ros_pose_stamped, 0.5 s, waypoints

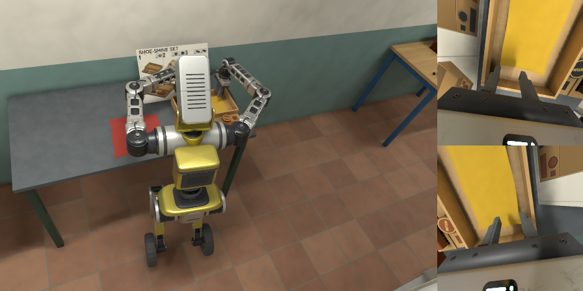R 540 -285 81, -2 14 -99, 99 14 0, 40. L 502 -69 78, 2 -14 -99, -99 -16 0, 40. Base. Camera -783 280 1337, 57 -29 -77, -25 -95 17
right_pose: {position: {x: 0.5399, y: -0.2845, z: 0.0813}, orientation: {x: -0.656, y: -0.752, z: -0.045, w: 0.053}}
right_gripper: {position: 0.0401}
left_pose: {position: {x: 0.5019, y: -0.0694, z: 0.0781}, orientation: {x: 0.758, y: -0.648, z: 0.053, w: 0.044}}
left_gripper: {position: 0.0402}
base: {forward: 0.0000, left: 0.0000, turn_left: 0.000}

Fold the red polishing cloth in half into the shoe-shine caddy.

right_pose: {position: {x: 0.4542, y: -0.1274, z: 0.1036}, orientation: {x: -0.663, y: -0.745, z: -0.046, w: 0.055}}
left_pose: {position: {x: 0.3935, y: 0.0932, z: 0.0861}, orientation: {x: 0.749, y: -0.659, z: 0.052, w: 0.047}}
base: {forward: 0.0000, left: 0.0001, turn_left: 0.000}
